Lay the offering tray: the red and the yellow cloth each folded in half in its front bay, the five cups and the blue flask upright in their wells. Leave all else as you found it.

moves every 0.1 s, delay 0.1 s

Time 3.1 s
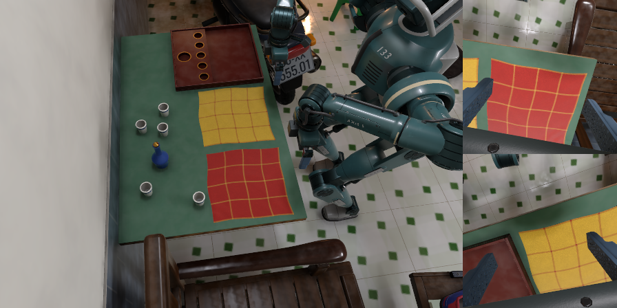C559 R535731473500600499507499400110e553672547 L546722389500600501507501400110e611655351

hold
B505500502
B517502506
B533503510
B546505514
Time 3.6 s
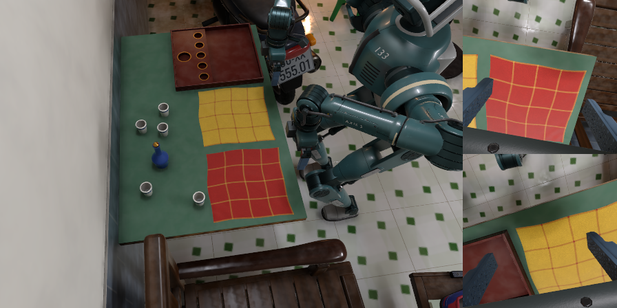C559 R529731470500600499509499400110e545672544 L541721387500600501508501400110e606655349

B553505517
B552505517
B544504514
B531503510
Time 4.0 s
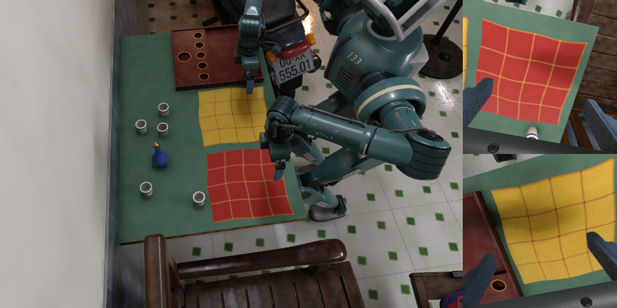C559 R507731461500600499514499401110e520672536 L523722378500600501513501401110e590655344

B515502505
hold
hold
hold
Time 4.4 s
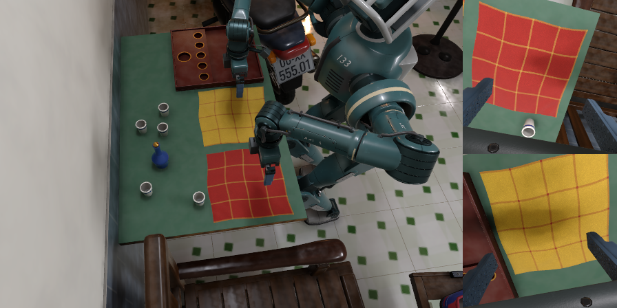C559 R503731459500600499515499401110e515672534 L521721376500600501514501401110e587655343

hold
hold
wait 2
L500500498
L501499494
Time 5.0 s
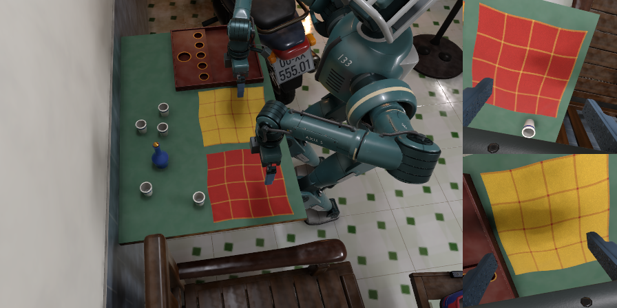C559 R503731459500600499515499401110e516672534 L521722376500600501514501401110e588655343

L502498488499501501500e508501497
L503497483499501502500e512501497
L504496480499501502500e515503496
L506496476499502502500e518505494
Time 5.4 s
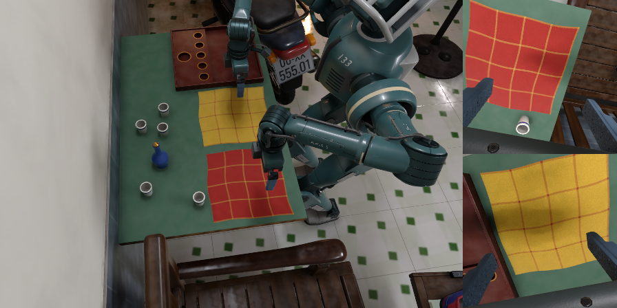C559 R503731459500600499515499401110e516672534 L522720370498600500513500401110e592656341

L507497472499502502500e520507493
L509499469499503503500e522509493
L511500468500504503500e524511492
L513502468500505502500e524514491
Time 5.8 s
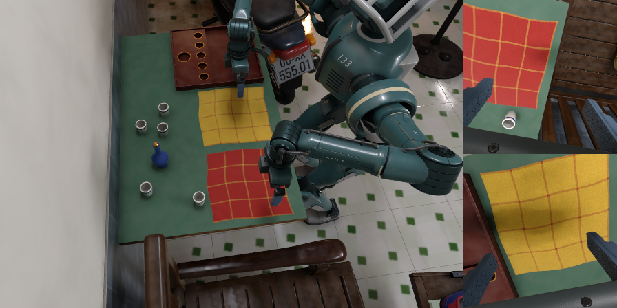C559 R503731459500600499515499401110e516672534 L526719357493600499508500400110e602660338

L514505468500506502500e523518491
L514509469501507502500e522520492
L514512473501508501500e519522492
L513515477502510501500e516526491
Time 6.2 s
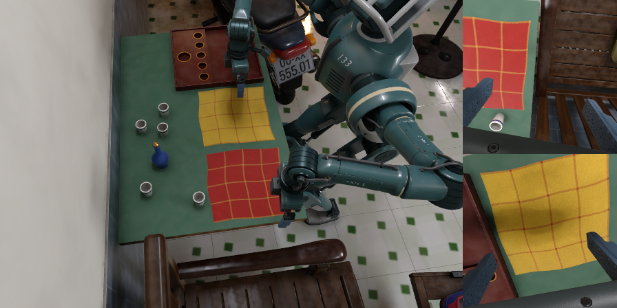C559 R503731459500600499515499401110e516672534 L532723344490600502497501400110e612669334

L511518480502512501500e514529491
L509521484502514501500e510530492
L506524489502516501500e505530493
L502525494502518501500e500532493
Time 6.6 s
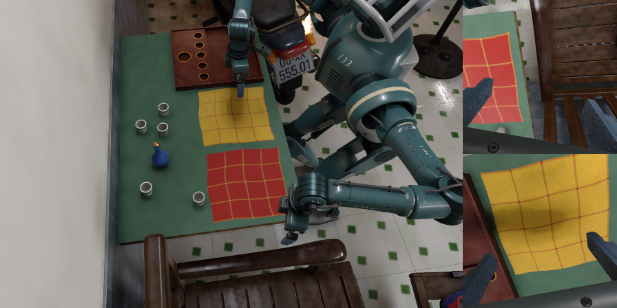C559 R503731459500600499515499401110e516672534 L535732337489599508477505403110e616682330

L498525499502520500500e494532493
L495524503502521500500e490529494
L491523507501522500500e487526495
L488520509500524501500e484522495
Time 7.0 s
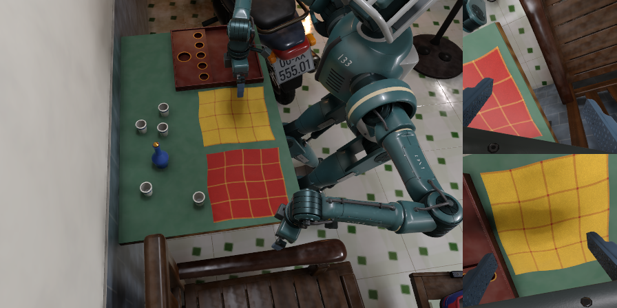C559 R503731459500600499515499401110e516672534 L533742338492599513448507415110e613695328

L487517511499524501500e481520497
L486514512498523501500e480518498
Re500500500 L484512512497523500500e478513499
L484509511497522500500e477508499
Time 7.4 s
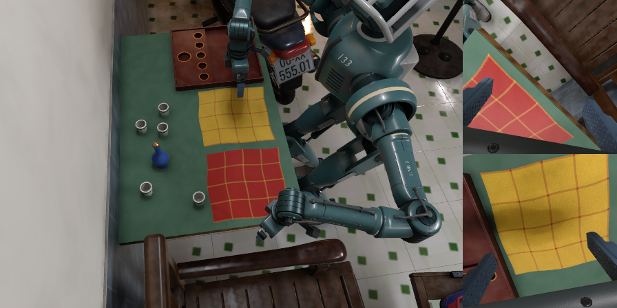C559 R503731459500600499515499401110e516672534 L528749342495599514422505437110e604702327

L483505511496524500500e475506500
L484503511495521500500e478501500
L486502509495518500500e481499501
L488500507495516500500e482500502
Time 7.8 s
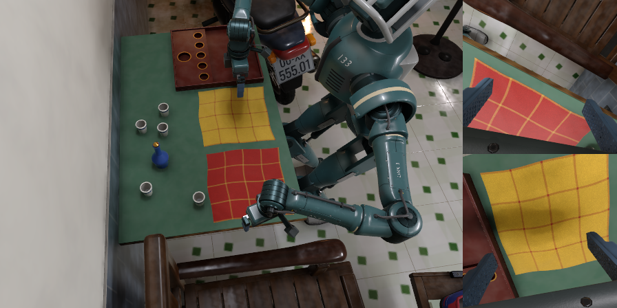C559 R503731459500600499515499401110e516672534 L521750347499600508406501465110e594703328

L490500505495514500500e486498501
L491500504496512500500e489496501
L493498503497510500500
L495498502498507500500
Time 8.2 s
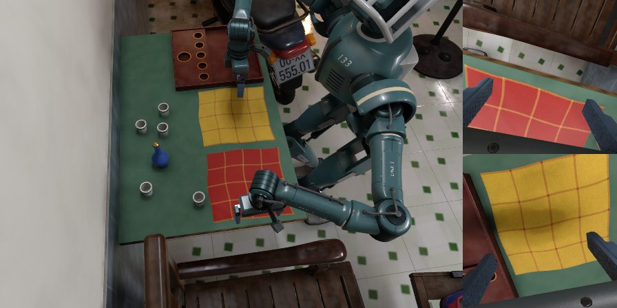C559 R503731459500600499515499401110e516672534 L517750349500600502401500483110e589702328

L496499501498504500500
L498500500499502500500
L500500500
hold
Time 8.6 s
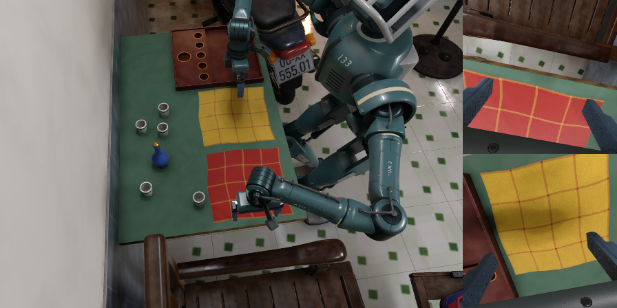C559 R503731459500600499515499401110e516672534 L516750349500600500401500487110e588702329

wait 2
R500501499500501500460 L500500500500500500460
R500501497500502500460 L500500500500500500460
R501503493500506500460 L500500500500500500460
R501504489500511500460 L500500500500500500460
